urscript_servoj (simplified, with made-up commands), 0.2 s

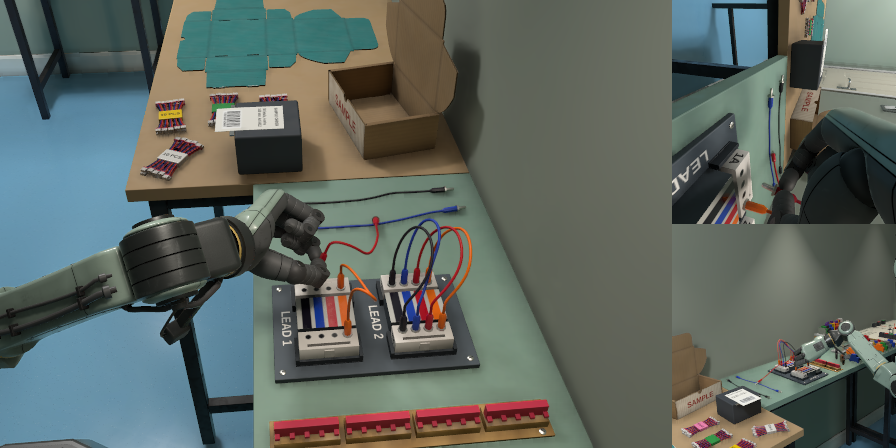R joints 12 -4 124 52 -81 -117, 563 77 75, 82 10 -57, -11 99 1, 0, tips 23 45 128, 25 65 131, 8 54 76, -13 52 67. Torso joints 557. Base. Camera 516 -525 633, 8 77 -64, 100 -9 1
servoj([0.2031, -0.0632, 2.1560, 0.9087, -1.4136, -2.0450])
rq_move(255)
set_thumb([0.023, 0.045, 0.128])
set_index([0.025, 0.065, 0.131])
set_middle([0.008, 0.054, 0.076])
set_ring([-0.013, 0.052, 0.067])
set_torso([0.557])
set_base([0.000, 0.000, 0.0000])

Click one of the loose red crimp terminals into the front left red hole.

servoj([0.2155, -0.0485, 2.1267, 0.9119, -1.4121, -2.0643])
set_thumb([0.024, 0.051, 0.125])
set_index([0.026, 0.059, 0.128])
set_base([0.000, 0.000, -0.0001])
